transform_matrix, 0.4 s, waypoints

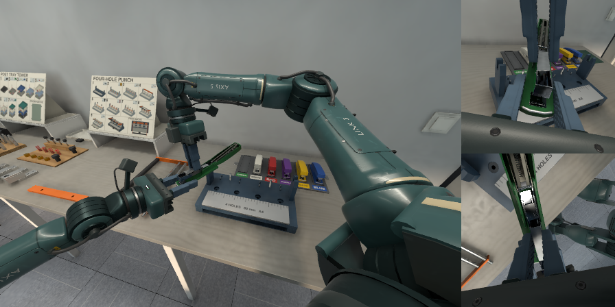R 452 -123 1082, -27 -1 -96, -93 -27 26, 12. L 441 -98 1044, 26 -95 -19, -96 -26 1, 34. Base. Camera 107 -44 1345, 72 -41 -55, -49 -87 0
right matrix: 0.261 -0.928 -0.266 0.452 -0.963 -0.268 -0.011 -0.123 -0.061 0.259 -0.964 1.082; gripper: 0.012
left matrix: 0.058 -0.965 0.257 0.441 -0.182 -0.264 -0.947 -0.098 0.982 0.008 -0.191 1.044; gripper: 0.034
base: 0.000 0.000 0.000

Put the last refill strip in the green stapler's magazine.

right matrix: 0.253 -0.967 -0.034 0.450 -0.965 -0.255 0.055 -0.124 -0.062 0.019 -0.998 1.081; gripper: 0.007
left matrix: 0.056 -0.965 0.256 0.440 -0.177 -0.262 -0.949 -0.098 0.983 0.007 -0.186 1.045; gripper: 0.020
